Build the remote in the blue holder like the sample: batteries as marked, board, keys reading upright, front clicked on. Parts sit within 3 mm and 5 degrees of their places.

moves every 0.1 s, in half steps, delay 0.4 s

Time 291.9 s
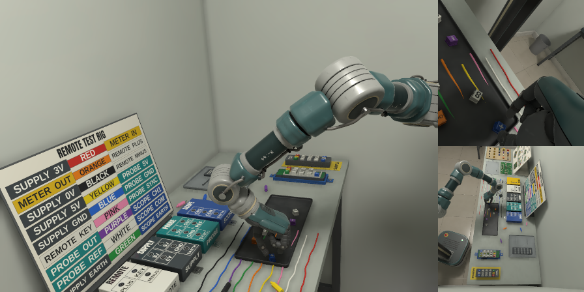C519 R522632433500600500600500505010t515529624i516564626m506543574r490540566l479539559e559534415

R503494500
hold
R503496500500504500500
R503496500500528500500
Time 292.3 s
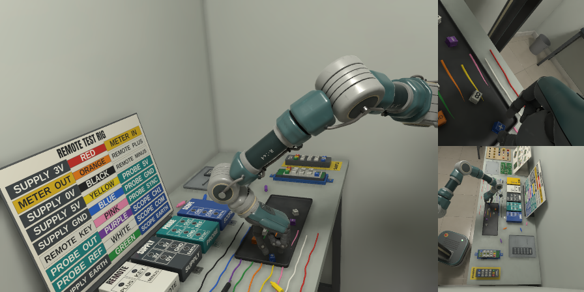C519 R522631433500600500600500505010t515529624i516564626m506543574r490540566l479539559e560533415

R503494500500554500500
R504496502498572501500
R504496502498580501500e481480536
R504496499498582501500
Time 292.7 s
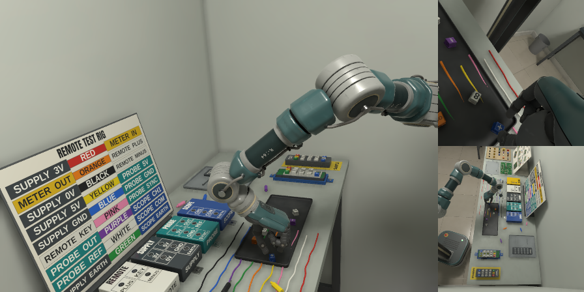C519 R522630433500600500600500503010t515529624i516564626m506543574r490540566l479539559e560533415

R504494499500584500500
R504496499500584500500
R504496499498582501500
R504496499500582503500
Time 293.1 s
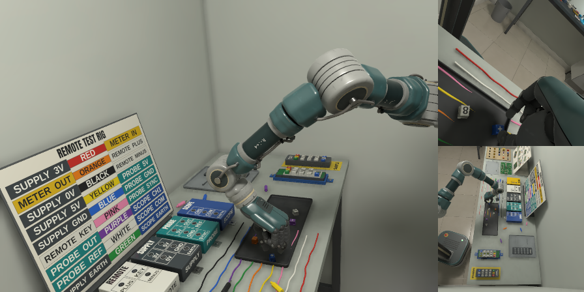C519 R522630433500600500589500455010t515529624i516564626m506543574r490540566l479539559e557530420

R506496501500582503500
R507494500498582501500e512466513
R506494498498582501500
R506496498500582500500
